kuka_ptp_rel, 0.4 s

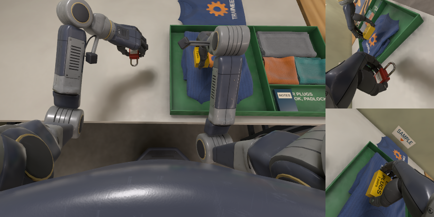R joints -30 21 23 112 -11 -92 1, 491 -140 137, 3 0 -100, 100 0 3, 70, tips 15 6 125, 21 90 126, 4 91 125, -13 90 121, -27 89 109. L joints 26 37 -34 93 55 -95 -70, 505 109 138, 29 0 -96, 0 100 0, 33, tips 16 -22 124, 21 -70 125, 4 -70 126, -12 -68 121, -28 -67 109. Torso joints 597. Base. Head 0 69. Camera 89 1 632, 36 0 -93, 0 -100 0

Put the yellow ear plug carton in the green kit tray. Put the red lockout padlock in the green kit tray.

R: GRIP(54.4)
R: SET_thumb({thumb_x 0.9, thumb_y 0.1, thumb_z -1.0})
R: SET_middle({middle_x -1.3, middle_y 0.1, middle_z 0.1})
L: GRIP(18.2)
SET_base({forward -24.9, left -124.7, turn_left -0.01})
